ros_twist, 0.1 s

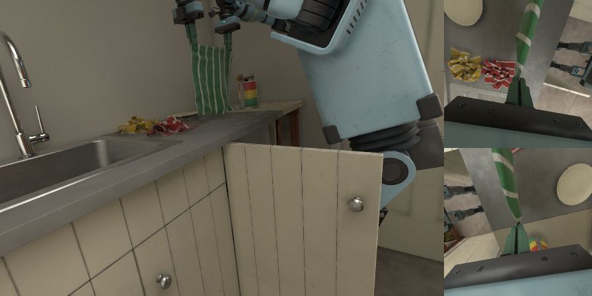R 500 -146 1218, 1 7 -100, 100 -4 1, 3. L 506 95 1227, 0 -10 -100, -100 1 0, 3. Base. Camera -90 838 1064, 56 -79 -26, -83 -55 -12

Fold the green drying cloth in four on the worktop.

right_twist: {linear: {x: 0.000, y: 0.000, z: 0.000}, angular: {x: 0.00, y: 0.00, z: 0.00}}
right_gripper: {position: 0.000}
left_twist: {linear: {x: 0.000, y: 0.000, z: 0.000}, angular: {x: 0.00, y: 0.00, z: 0.00}}
left_gripper: {position: 0.005}
cmd_vel: {linear: {x: 0.000, y: 0.000}, angular: {z: 0.00}}
